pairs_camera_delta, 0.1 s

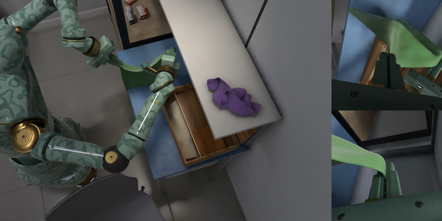R 27 -236 1085, 19 -75 63, 6 -63 -77, 2. L -183 -185 1061, 57 27 77, 73 -60 -33, 2. Base. Camera 1144, 0 -40 -92

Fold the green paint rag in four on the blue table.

R: position x=-2 y=-3 z=+4 rotation rx=-0.5 ry=+0.0 rz=+0.0 grip=-1 | L: position x=-3 y=-4 z=+2 rotation rx=+0.0 ry=+0.0 rz=-0.1 grip=-1 | base forward=+0 left=+0 turn_left=+0.0
